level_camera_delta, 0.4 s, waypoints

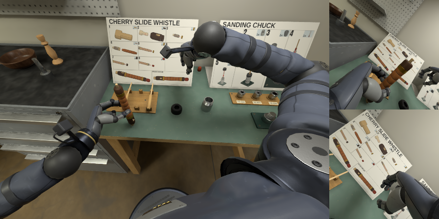R 89 313 464, 10 97 22, -18 -20 96, 31, tips 15 24 124, 23 70 125, 6 69 125, -10 40 66, -21 39 59. L -140 362 290, 81 25 53, 55 1 -84, 20, tips 14 -29 124, 23 -64 125, 7 -65 125, -10 -43 56, -22 -42 51. Base. Camera 1340, 0 79 62, 100 0 0

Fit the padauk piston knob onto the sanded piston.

R575551578508544503501t500500500i500500500m500500499r500500500l500500500 L500500500500500500486t501491498i500503498m499506498r500500500l501501501 B500500500
